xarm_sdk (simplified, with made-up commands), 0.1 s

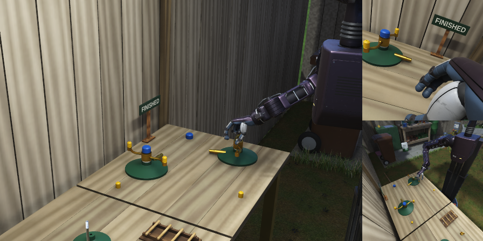R 390 -252 143, 29 31 -90, 90 -41 15, 32, tips 13 17 104, 20 62 105, 5 62 105, -8 34 55, -18 33 50. Base. Camera 185 1286 849, 24 -89 -38, -96 -27 3
arm.set_servo_cartesian([390.4, -251.9, 142.7, 170.8, -23.6, 69.5])
arm.set_gripper_position(337)
arm.move_thumb(12.8, 17.2, 104.3)
arm.move_index(19.8, 62.0, 105.0)
arm.move_middle(5.2, 61.6, 104.8)
arm.move_ring(-8.0, 34.0, 55.4)
arm.move_little(-18.0, 32.8, 50.3)
base.move(0.0, 0.0, 0.0)

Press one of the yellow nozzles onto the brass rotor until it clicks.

arm.set_servo_cartesian([386.1, -223.3, 136.8, 170.8, -19.2, 78.5])
arm.set_gripper_position(354)
arm.move_thumb(12.9, 16.1, 104.4)
arm.move_index(19.7, 62.4, 105.0)
arm.move_middle(5.2, 62.2, 104.9)
arm.move_ring(-8.0, 34.1, 55.7)
arm.move_little(-17.9, 32.9, 50.6)
base.move(-0.1, -0.2, 0.0)
